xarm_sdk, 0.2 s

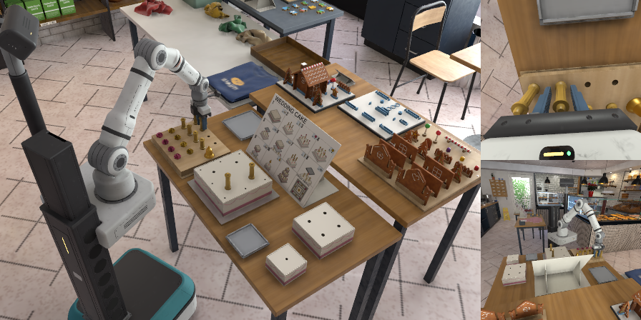R 614 7 60, 1 -1 -100, -39 -92 0, 38. Base. Camera -712 -1073 1330, 63 41 -66, 55 -84 1
arm.set_servo_cartesian([613.7, 7.5, 60.0, 179.8, -0.7, -22.9])
arm.set_gripper_position(291)
base.move(0.0, 0.0, 0.0)

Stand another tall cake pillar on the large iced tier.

arm.set_servo_cartesian([613.7, 7.0, 60.0, 179.8, -0.7, -22.9])
arm.set_gripper_position(0)
